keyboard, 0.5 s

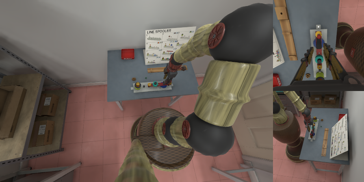R 237 788 398, 0 100 1, 10 1 -100, 38. Camera 904, 0 93 36, 100 0 0

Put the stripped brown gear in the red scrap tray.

> a75 r2 w20 x8
